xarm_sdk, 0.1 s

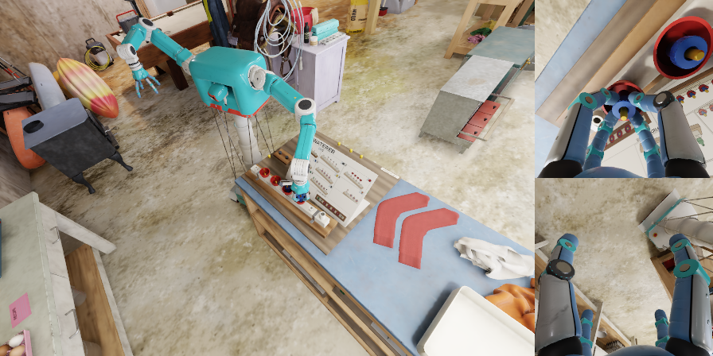R 310 -374 1236, 1 1 -100, 1 100 1, 126, tips 0 -73 123, 72 0 123, 0 72 123, -72 0 123. L 410 677 947, 1 -1 -100, -27 -96 0, 20, tips 0 17 122, 17 0 123, 0 -16 122, -16 0 122. Base. Camera 923 964 1849, -46 -42 -78, -53 83 -14
right.set_servo_cartesian([309.7, -374.2, 1236.1, 179.3, 0.7, 179.2])
right.set_gripper_position(850)
right.move_thumb(0.0, -72.6, 123.2)
right.move_index(72.4, 0.0, 123.3)
right.move_middle(0.0, 72.4, 123.3)
right.move_ring(-72.5, 0.0, 123.2)
left.set_servo_cartesian([409.5, 677.2, 947.5, 179.8, -0.6, -15.7])
left.set_gripper_position(134)
left.move_thumb(0.0, 16.8, 122.5)
left.move_index(16.5, 0.0, 122.9)
left.move_middle(0.0, -16.5, 122.5)
left.move_ring(-16.4, 0.0, 122.5)
base.move(0.0, 0.0, 0.0)

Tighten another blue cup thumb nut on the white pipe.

right.move_thumb(0.0, -72.5, 123.2)
right.move_index(72.3, 0.0, 123.3)
right.move_middle(0.0, 72.3, 123.3)
right.move_ring(-72.3, 0.0, 123.3)
left.set_servo_cartesian([410.1, 677.2, 947.7, 179.8, -0.5, -17.5])
left.set_gripper_position(31)
left.move_thumb(0.0, 2.5, 115.2)
left.move_index(-6.4, 2.0, 109.9)
left.move_middle(0.0, 3.6, 110.9)
left.move_ring(5.6, 2.0, 109.5)
base.move(0.2, 0.0, 0.0)
